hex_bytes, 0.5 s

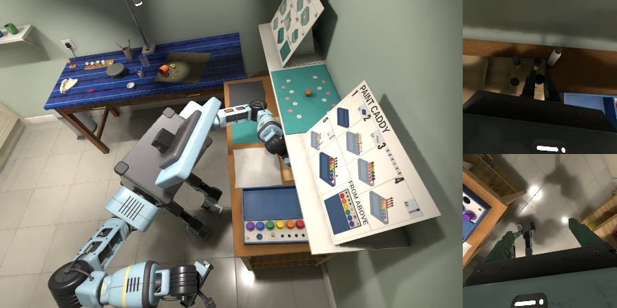R -213 893 35, 0 100 0, -49 0 -87, 110. L 240 1000 562, 70 71 -6, -11 2 -99, 17. Base. Camera 1127, -10 84 53, 99 12 0

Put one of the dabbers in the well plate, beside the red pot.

8008008008008008000007FE9B476270289D902E3A800800800
